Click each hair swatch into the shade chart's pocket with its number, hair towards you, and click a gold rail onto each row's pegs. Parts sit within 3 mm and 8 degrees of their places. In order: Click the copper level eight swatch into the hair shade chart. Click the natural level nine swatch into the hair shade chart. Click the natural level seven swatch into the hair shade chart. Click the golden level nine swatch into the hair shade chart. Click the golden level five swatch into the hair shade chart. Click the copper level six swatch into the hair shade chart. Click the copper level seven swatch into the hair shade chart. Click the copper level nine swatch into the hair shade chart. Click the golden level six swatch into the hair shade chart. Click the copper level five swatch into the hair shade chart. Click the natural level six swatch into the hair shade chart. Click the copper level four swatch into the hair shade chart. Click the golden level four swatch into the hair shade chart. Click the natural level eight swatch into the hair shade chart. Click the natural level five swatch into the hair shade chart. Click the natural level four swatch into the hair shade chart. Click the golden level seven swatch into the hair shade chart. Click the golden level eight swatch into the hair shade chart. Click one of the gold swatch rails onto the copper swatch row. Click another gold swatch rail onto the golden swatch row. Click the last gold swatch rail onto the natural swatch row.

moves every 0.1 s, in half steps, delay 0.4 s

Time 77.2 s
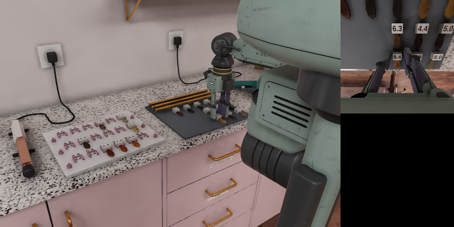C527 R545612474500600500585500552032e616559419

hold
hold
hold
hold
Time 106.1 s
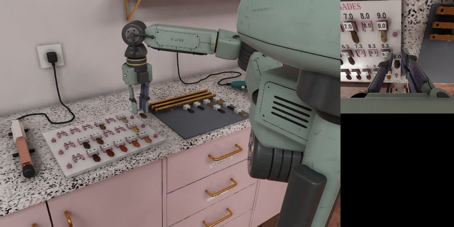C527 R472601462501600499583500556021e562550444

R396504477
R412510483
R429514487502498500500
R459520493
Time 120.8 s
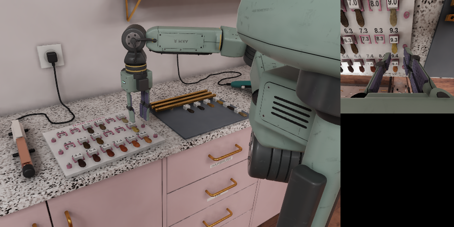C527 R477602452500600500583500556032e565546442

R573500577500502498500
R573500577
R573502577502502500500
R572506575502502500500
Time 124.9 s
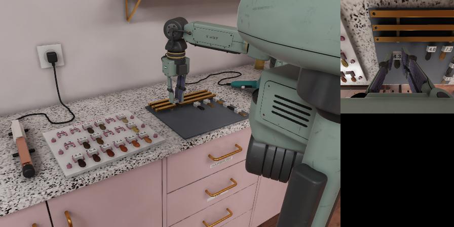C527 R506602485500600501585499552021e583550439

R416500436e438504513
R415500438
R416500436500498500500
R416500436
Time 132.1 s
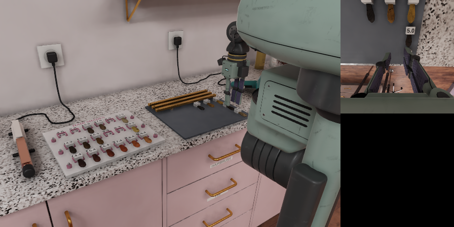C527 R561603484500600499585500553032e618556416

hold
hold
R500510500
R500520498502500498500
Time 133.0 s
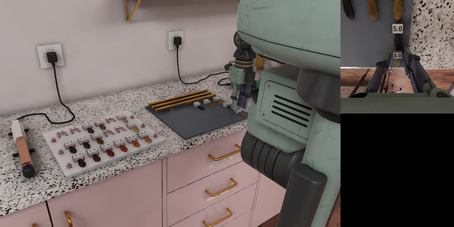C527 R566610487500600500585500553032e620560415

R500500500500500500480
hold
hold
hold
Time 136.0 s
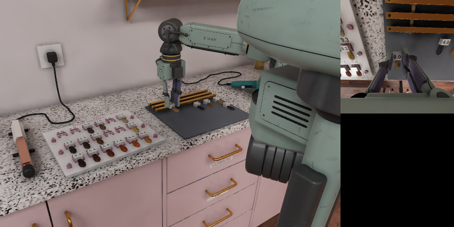C527 R499601475501600500584499555021e581551440

R394502481
R394504479
R408508482
R427514486502498502500
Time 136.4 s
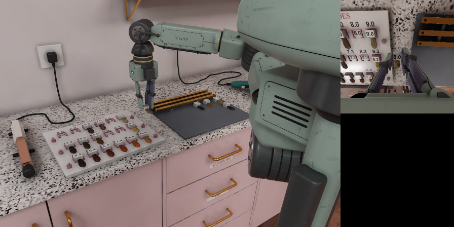C527 R479601471500600500583500556021e562550444

R455520492
R480524498
R494516501
hold
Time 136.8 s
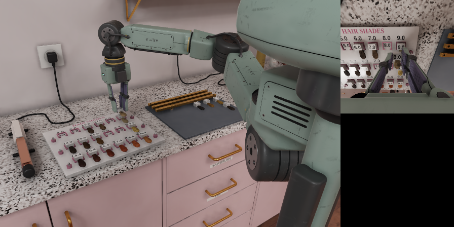C527 R457602467501600500583499556021e541551444

hold
hold
hold
R500510500
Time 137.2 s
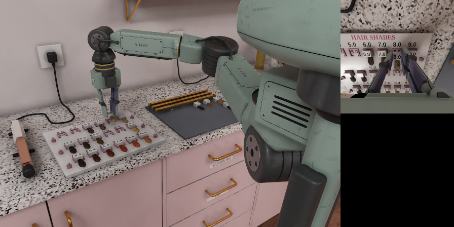C527 R449606466500600500582500557021e536553444

R502520498498500498500
R502524498
R500520500
R500520500
R500522500
R500524500
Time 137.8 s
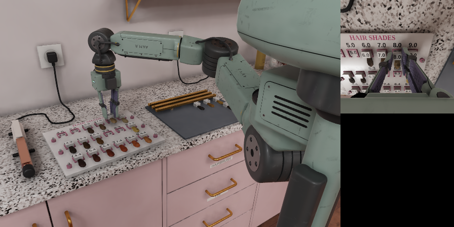C527 R449608466500600500582500557021e536554444

R500522500
R500512500
R500502500500500500508
R500498500
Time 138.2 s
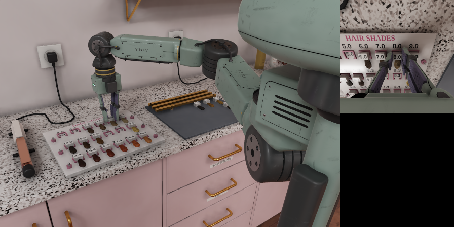C527 R449610466500600500582500557021e536555444

hold
R500496500
R500494500500500500510
R500492500500500500506
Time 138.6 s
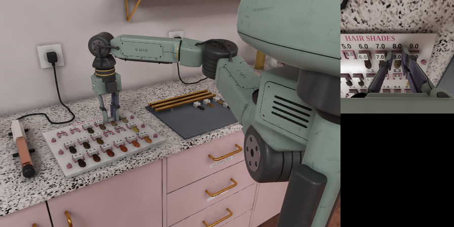C527 R449611466500600500582499557022e536555444

hold
hold
hold
hold
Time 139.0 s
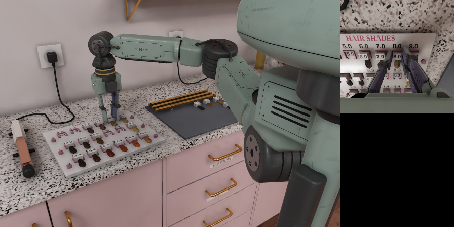C527 R449610466500600500582499557029e536555444

R500486500
R506470501500500500504
R529466508
R555472518e548494506
R580482528e572498508
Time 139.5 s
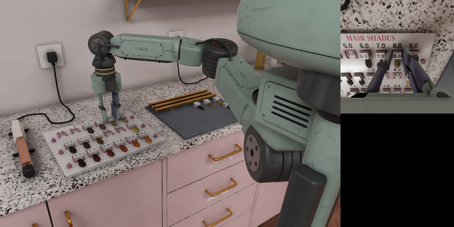C527 R449609466501600500582499557028e536554444

R594492531
R601498532498502500500
R599500532
R601500532
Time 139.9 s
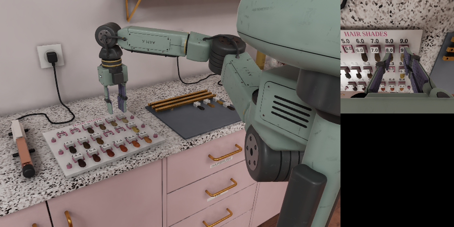C527 R456603468500600501582499557032e541552444

R598500532
R599500532
R599500532500502500500
R599500532
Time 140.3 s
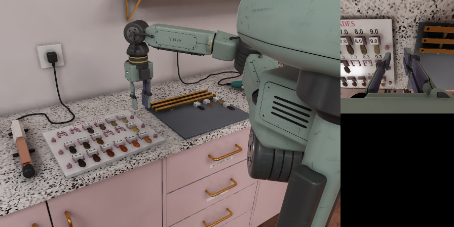C527 R477603475500600500583500556032e560552444

R601500532
R601500532498502498500
R599500532
R599500534
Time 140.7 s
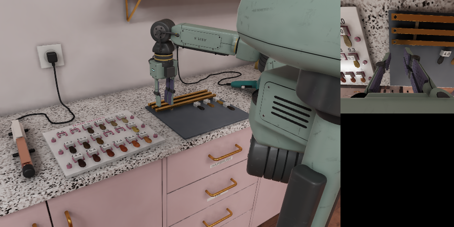C527 R498602481500600500583500556032e576552441

R599500534
R599500532500502500500
R601500532
R599502532
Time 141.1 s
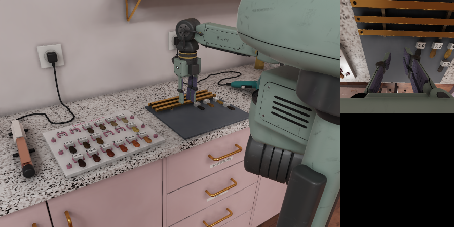C527 R519603488500600500584500555032e590553436

R598506532
R584512527500502498500
R565518520
R540522513
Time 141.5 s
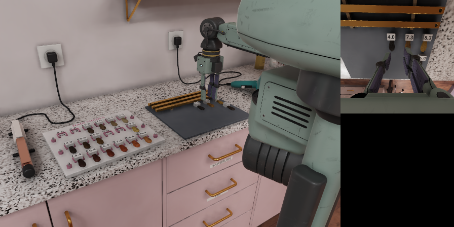C527 R538602494500600500584500554032e601554431

R519524506
R506516501
R500506500
hold
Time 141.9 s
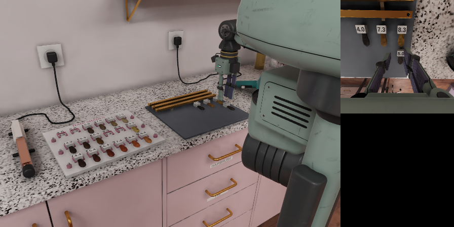C527 R557605500501600500585500553032e607556427

hold
R500510500502502502500
R500518500
R502518500
R500512500500502500500
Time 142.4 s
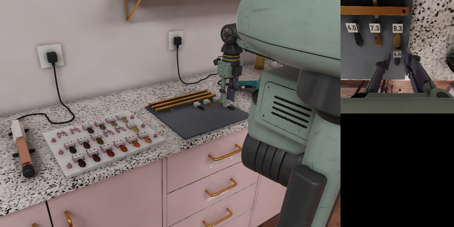C527 R558608500501600500585499553032e608557426

hold
R500502500
hold
R500500500500500500480
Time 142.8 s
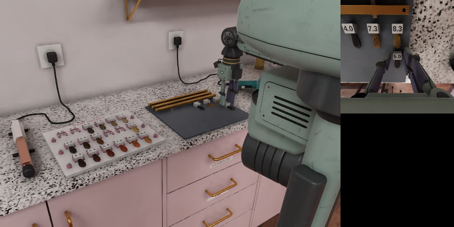C527 R558611500500600500585500553032e609559426

hold
hold
hold
hold
hold
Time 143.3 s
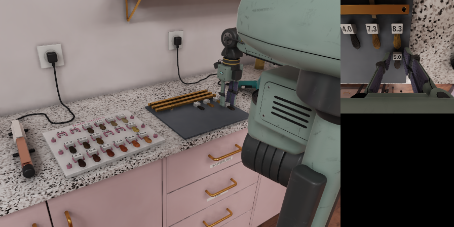C527 R558611500500600500585500552031e609559426

hold
hold
hold
hold
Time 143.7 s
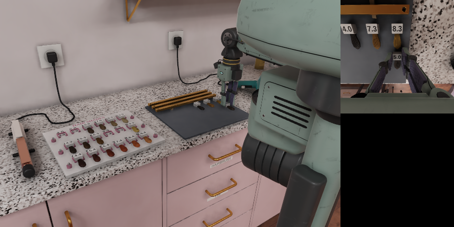C527 R558611500500600500585500552022e609559426

R500484500
R497466497
R477456491e491486504
R451458481
R422472471500498500500
R406484463
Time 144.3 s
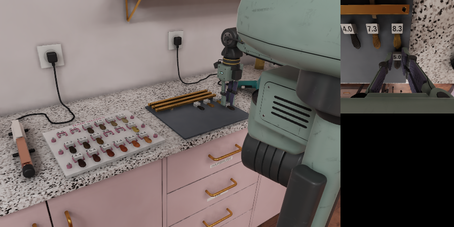C527 R558610500500600500585500552021e609559426

R394494458
R394498458500498500500
R394500458
R396500459
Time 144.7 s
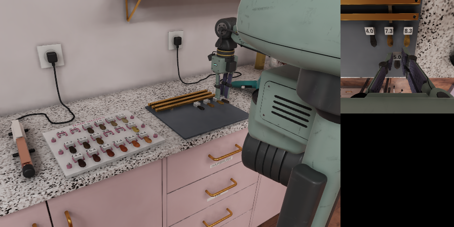C527 R549602497500600501585500552021e606555427

R394500458
R396500461500498502500
R394500458
R396500459
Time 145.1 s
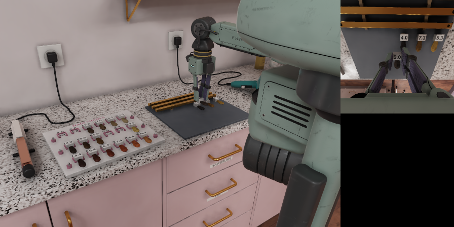C527 R527601488500600501585499553021e597553433

R398500459500498500500
R398500461
R396500461
R392500458
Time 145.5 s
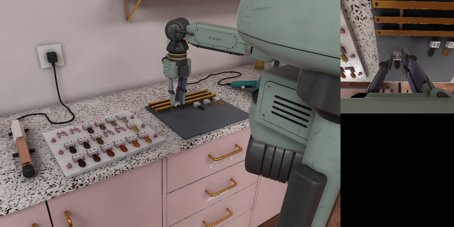C527 R504602479500600501584500554021e584551438

R394500458
R398500459500498500500
R396500459
R396500459
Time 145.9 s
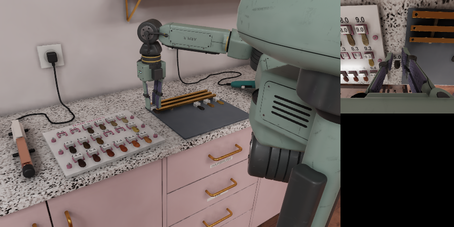C527 R483602471500600501584500555021e568550443

R394500458
R394500458502498502500
R396502461
R400504462
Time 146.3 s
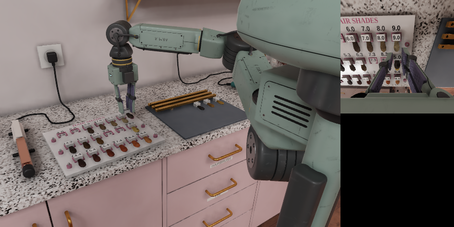C527 R461602463501600500583499555021e548549444

R412508464
R428514472500498502500
R456520484
R481522494
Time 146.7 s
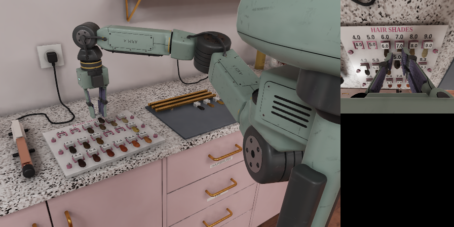C527 R438602454500600500583500556021e527550441

R494516499502500500500
hold
hold
hold
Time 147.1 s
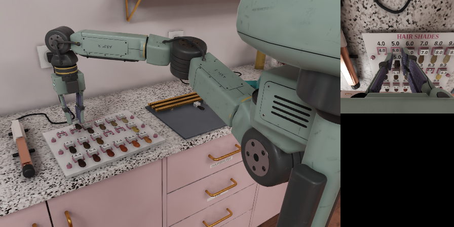C527 R424604448500600500582500557021e512552435

hold
R502508500
R502518498498498500500
R502522498
R500520500
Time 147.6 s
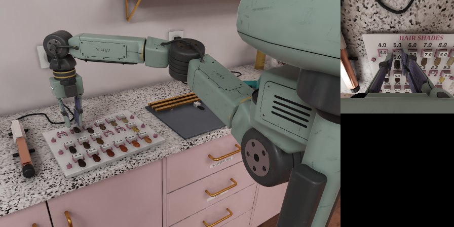C527 R422606448500600501582500557021e512553435

R500520500
R500522500
R500524500
hold
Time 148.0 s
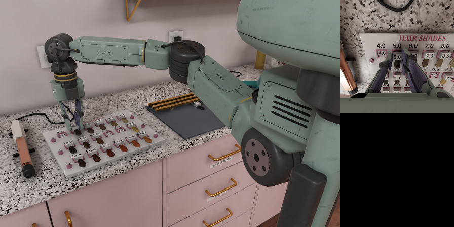C527 R423609448500600500582500558021e512554436

R500512500
R500502500498500500508
R500498500
R500498500500500500500
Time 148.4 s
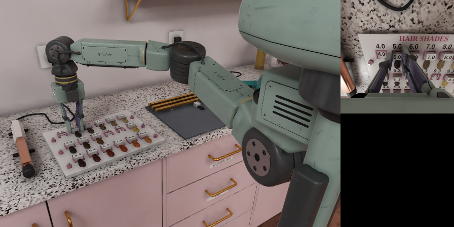C527 R423610448499600500582500558021e512555436

R500496500
R500494500500500500510
R500492500500500500506
R500496500
